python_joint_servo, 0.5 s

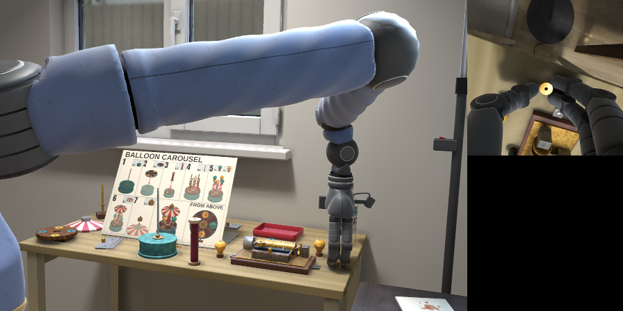R joints 109 48 -125 84 -71 15 -78, 846 -485 22, 0 1 -100, -93 -37 -1, 16, tips 0 -22 176, 15 19 178, -15 15 178. Torso joints 454. Camera -418 -803 446, 89 43 -14, 43 -90 2
arm.servo_j([1.904, 0.837, -2.175, 1.458, -1.235, 0.255, -1.353])
arm.gripper.move(0.016)
arm.move_thumb(0.000, -0.022, 0.176)
arm.move_index(0.015, 0.019, 0.178)
arm.move_middle(-0.015, 0.015, 0.178)
torso.move(0.454)

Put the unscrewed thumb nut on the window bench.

arm.servo_j([1.926, 0.840, -2.160, 1.460, -1.269, 0.265, -1.308])
arm.gripper.move(0.020)
arm.move_index(0.015, 0.023, 0.178)
arm.move_middle(-0.015, 0.017, 0.178)
